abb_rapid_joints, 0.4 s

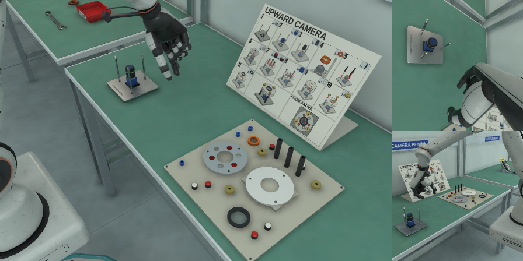R joints -24 24 95 -36 52 -25, 638 169 128, -8 -55 -83, 74 53 -41, 42, tips 22 23 172, 22 110 174, 9 62 105, -14 57 94, -30 55 84. Torso joints 503. Camera 101 -565 720, 48 56 -68, 76 -65 0
MoveAbsJ [-23.6,24.1,94.7,-35.6,52.2,-24.6], vmax, fine, tool0;
g_MoveTo 41.6;
Set_thumb [21.5,22.8,172.4];
Set_index [21.5,109.6,173.8];
Set_middle [9.1,61.8,105.3];
Set_ring [-13.8,57.0,94.1];
Set_little [-29.9,55.1,84.4];
Set_torso [502.8];

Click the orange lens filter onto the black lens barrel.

MoveAbsJ [-7.3,27.9,90.4,-13.5,54.0,-52.2], vmax, fine, tool0;
g_MoveTo 27.8;
Set_thumb [23.2,34.1,154.2];
Set_index [21.8,103.1,161.0];
Set_middle [9.1,61.8,105.4];
Set_ring [-13.9,57.1,94.1];
Set_little [-30.1,55.6,83.8];
